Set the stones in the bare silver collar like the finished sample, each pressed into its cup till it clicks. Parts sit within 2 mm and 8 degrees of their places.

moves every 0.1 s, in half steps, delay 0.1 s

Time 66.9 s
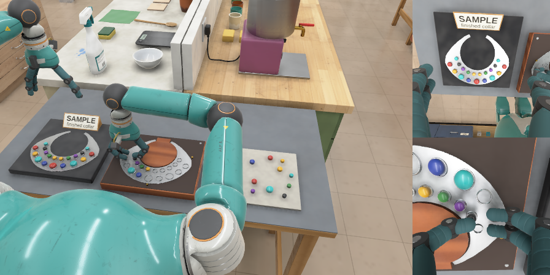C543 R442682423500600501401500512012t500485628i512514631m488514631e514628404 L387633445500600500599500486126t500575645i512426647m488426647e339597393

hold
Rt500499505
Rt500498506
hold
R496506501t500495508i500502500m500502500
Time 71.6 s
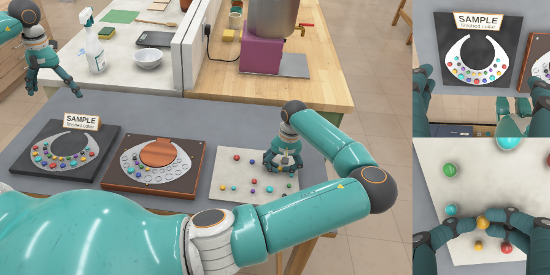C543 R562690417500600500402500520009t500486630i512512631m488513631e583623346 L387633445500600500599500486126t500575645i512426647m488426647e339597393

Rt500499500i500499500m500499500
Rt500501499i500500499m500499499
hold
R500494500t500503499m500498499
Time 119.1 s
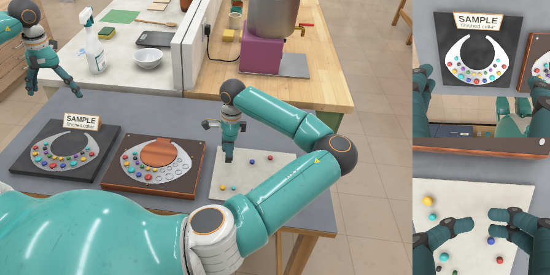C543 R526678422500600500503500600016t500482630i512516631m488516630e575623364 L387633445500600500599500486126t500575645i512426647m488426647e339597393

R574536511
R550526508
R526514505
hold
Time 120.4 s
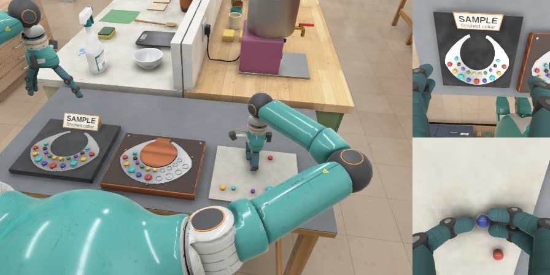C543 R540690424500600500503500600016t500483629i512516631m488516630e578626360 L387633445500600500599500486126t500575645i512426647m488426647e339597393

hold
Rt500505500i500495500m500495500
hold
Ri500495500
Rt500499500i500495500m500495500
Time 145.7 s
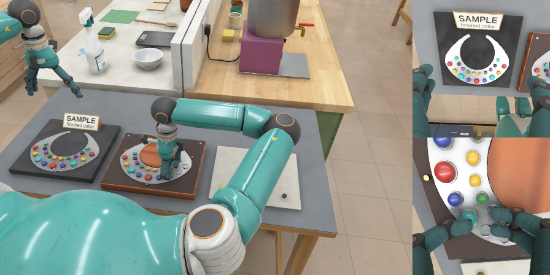C543 R475682408500600499520501598020t500481625i512519631m488519631e548626393 L387633445500600500599500486126t500575645i512426647m488426647e339597393

R501498504t500498504i500499499m500499499
R503480503t500500503i500497499m500497499
R515470500502496499500t500505499i500494498m500494498
R531468493502490499500t500507497i500494498m500494498
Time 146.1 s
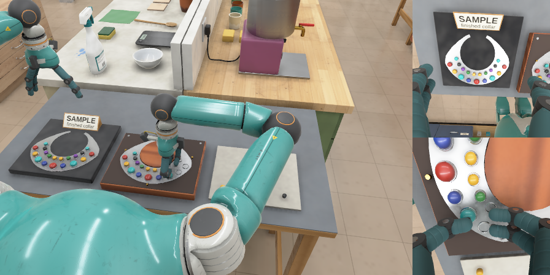C543 R476678409500600500519500598017t500481629i512516630m488516630e549624392 L387633445500600500599500486126t500575645i512426647m488426647e338597393

R559478487502482499500t500507497i500494498m500494498e547484463
R582488482500474500500t500498502i500503502m500503502e572484441
R600496479498468501500i500504502
R610498476500466500500
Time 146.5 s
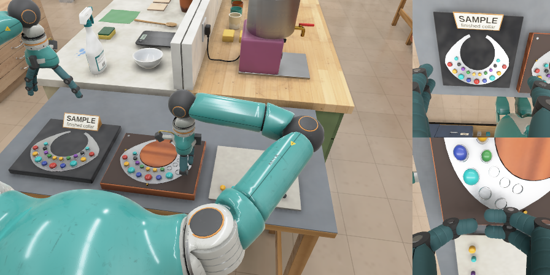C543 R493675405500600500500500600012t500484628i512514630m488514630e563621380 L387633445500600500599500486126t500575645i512426647m488426647e339597393

R612500475500466500500
R614502477499464498500m500501500
R612516477499464498500
R610530476500464500500
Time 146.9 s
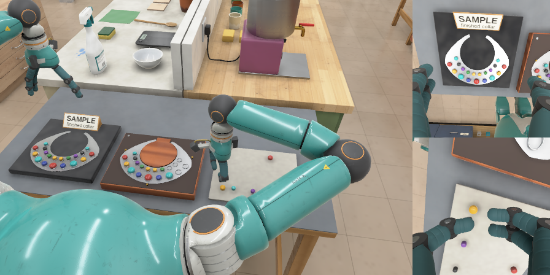C543 R518676400500600501474499597016t500482629i512516630m488516631e579620356 L387633445500600500599500486126t500575645i512426647m488426647e339597393

R600538479500468500500
R587540483499472498500
R559530489499480498500
R536518494500488500500
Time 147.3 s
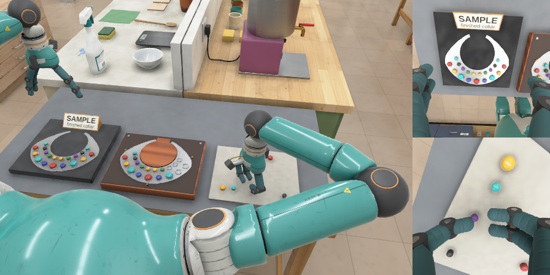C543 R537684396500600500455500589016t500482630i512516630m488516631e584617338 L387633445500600500599500486126t500575645i512426647m488426647e339597393

R516508497500494500500
hold
R500500500
hold
R500502500
R500514500
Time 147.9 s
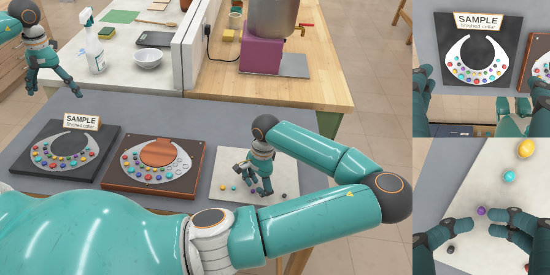C543 R539685395500600500453500588016t500482630i512516630m488516631e584617336 L387633445500600500599500486126t500575645i512426647m488426647e339597393

R500524500
R498524501
R500518500
R500510500
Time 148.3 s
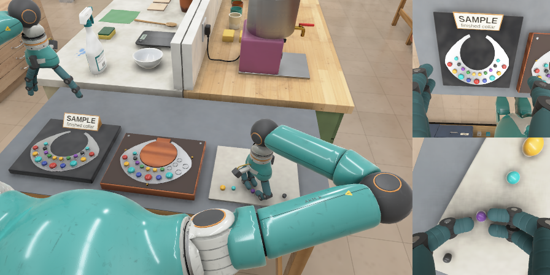C543 R539690395500600500453500588016t500482630i512516630m488516631e584618337 L387633445500600500599500486126t500575645i512426647m488426647e339597393

hold
hold
Rt500505500i500496500m500496500
Ri500495500m500495500
hold
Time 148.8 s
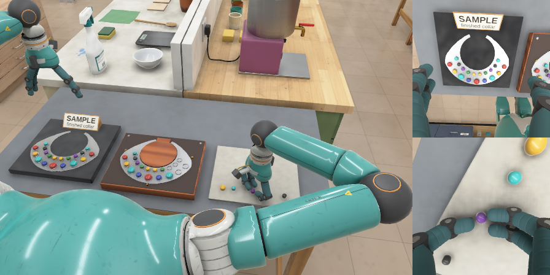C543 R539690395500600500453500588011t500486629i512513630m488514630e584618337 L387633445500600500599500486126t500575645i512426647m488426647e339597393

Rt500504500i500495500m500495500
Rt500498500i500501500m500495500
Ri500501500
Rm500495500
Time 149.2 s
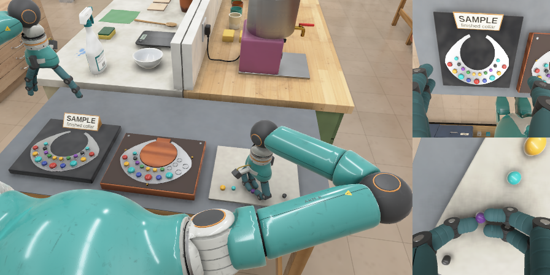C543 R539690395500600500453500588007t500486629i512512630m488508630e584618337 L387633445500600500599500486126t500575645i512426647m488426647e339597393

Rt500500501m500498500
R500498500t500502500i500499500m500501500
R500486500m500501500
R498474501i500498500
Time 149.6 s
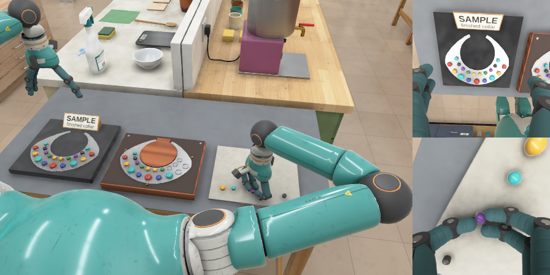C543 R539689395500600500453500588006t500486629i512512630m488507630e584618337 L387633445500600500599500486126t500575645i512426647m488426647e339597393

R487468504
R469466507
R442452517t500501500e489504553
R418440524e478502582
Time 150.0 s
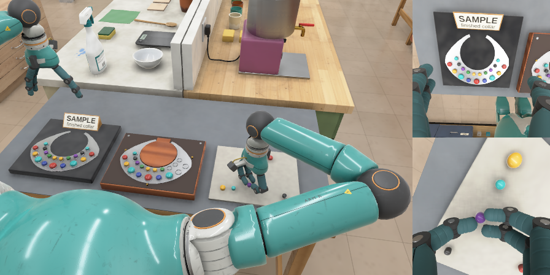C543 R532680397500600500453500588006t500487629i512512631m488507630e583618343 L387633445500600500599500486126t500575645i512426647m488426647e339597393

R400458528
R390488530m500499500
R387500533
R387500533i500498499
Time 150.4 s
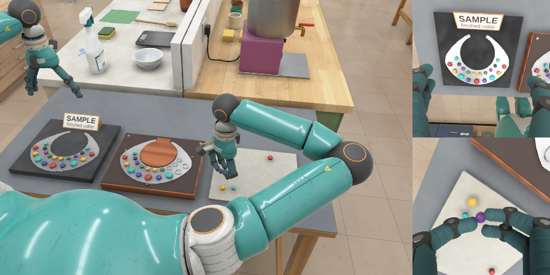C543 R508675404500600500453500588005t500487629i512512631m488507630e573622367 L387633445500600500599500486126t500575645i512426647m488426647e339597393

R384500532e420510603
R388502529e414504590
R397510526
R415518523
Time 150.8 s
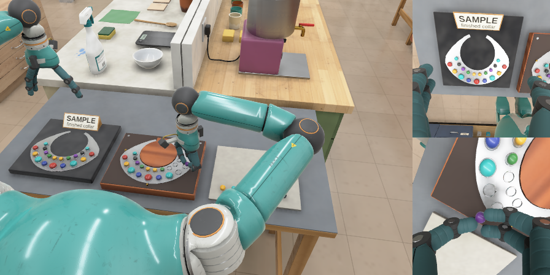C543 R484676411500600500453500588005t500487629i512511630m488507630e554624388 L387633445500600500599500486126t500575645i512426647m488426647e339597393

R441520518
R464514511
R483510505
R496508501
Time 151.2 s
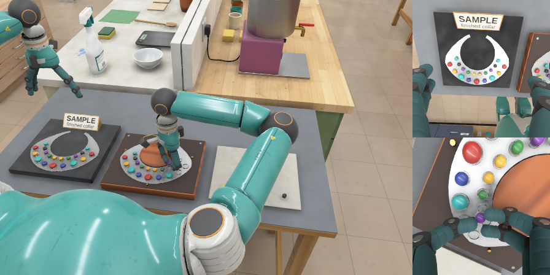C543 R474679413500600500453500588005t500487629i512511630m488507630e546626394 L387633445500600500599500486126t500575645i512426647m488426647e339597393

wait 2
R500500500
hold
R500502500
R501510502
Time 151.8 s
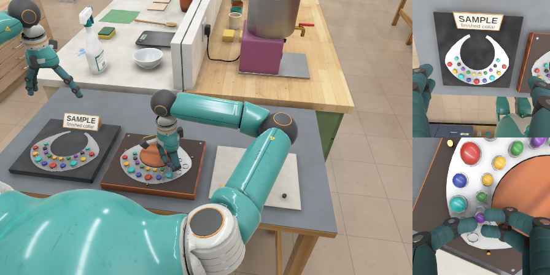C543 R474680413500600500453500588005t500487630i512511630m488507630e546627394 L387633445500600500599500486126t500575645i512426647m488426647e339597393

R501516504
R501516502
R500512500
hold
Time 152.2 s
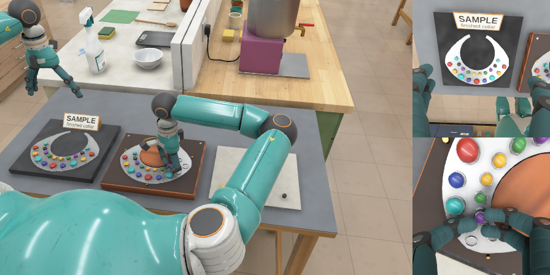C543 R475683414500600500453500588005t500487630i512511630m488507630e547629394 L387633445500600500599500486126t500575645i512426647m488426647e339597393

hold
hold
Ri500499500
Rt500499500i500501500m500501500
Rt500497500i500502500m500503500
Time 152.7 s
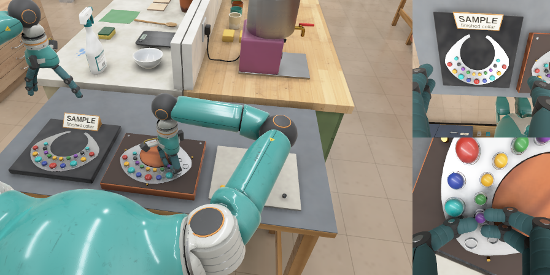C543 R475683414500600500453500588005t500487629i512511631m488507630e547629394 L387633445500600500599500486126t500575645i512426647m488426647e339597393

Rt500496500i500504500m500504500
Ri500503500
Rt500499500i500502500m500504500
Rt500501500m500504500
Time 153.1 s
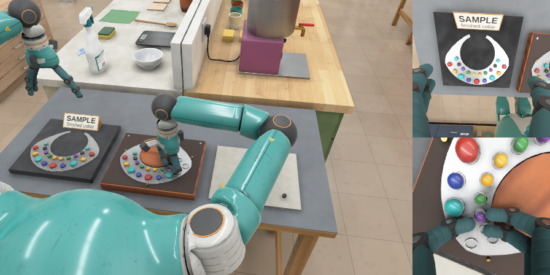C543 R475683414500600500453500588012t500483629i512515631m488510630e547629394 L387633445500600500599500486126t500575645i512426647m488426647e339597393

R500498500
R500490500
R498482501m500502500
R488484508
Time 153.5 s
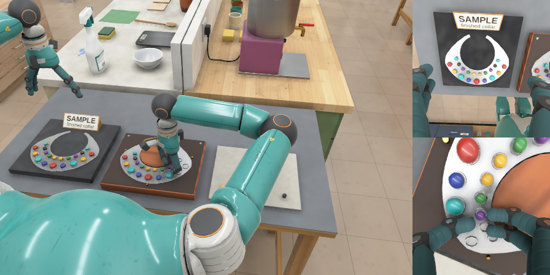C543 R475681414500600500453500588013t500484629i512515631m488514630e546628394 L387633445500600500599500486126t500575645i512426647m488426647e339597393

R479494514
R484504511
R495512504
R500520500
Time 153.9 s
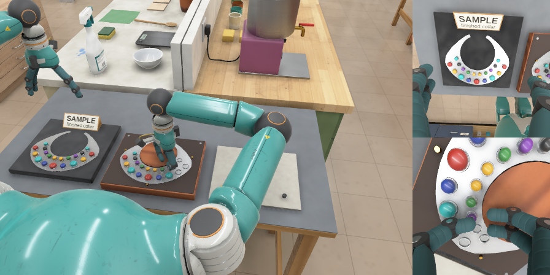C543 R472681416500600500453500588013t500485629i512515631m488515630e543628395 L387633445500600500599500486126t500575645i512426647m488426647e339597393

R500526500
R501524502
Rt500498504
Rt500498506
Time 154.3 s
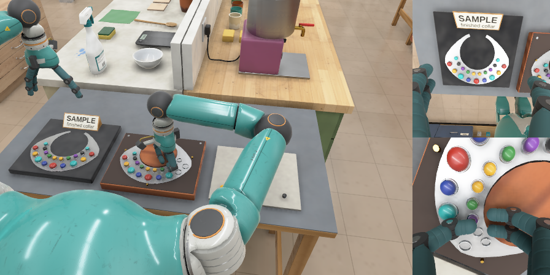C543 R472682415500600500453500588012t500486625i512515631m488515630e543629395 L387633445500600500599500486126t500575645i512426647m488426647e339597393

R499518504500500500500
R499516504t500495507i500501500m500502500
R499498504t500495508
R503480503t500494508
R513474496t500495506i500501500
R528472488t500499501e527478484
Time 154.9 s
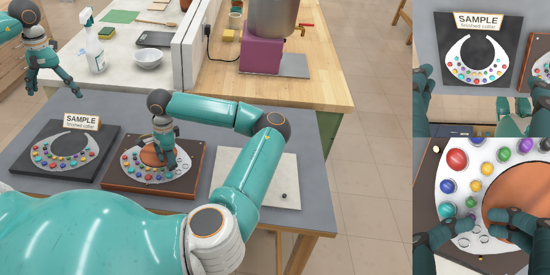C543 R472680416500600500453500588018t500481633i512516631m488516630e544627395 L387634445500600500599500486126t500575645i512426647m488426647e338597393

R550476477t500502497e547478469
R570484469
R585492464t500502497
R595502461
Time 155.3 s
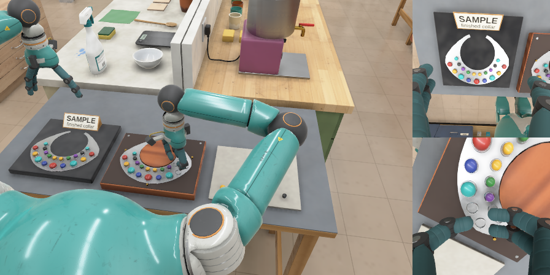C543 R484675411500600501453499588017t500482631i512516631m488516630e558624385 L387633445500600500599500486126t500575645i512426647m488426647e339597393

R597516461
R594532460
R585538464
R573536470
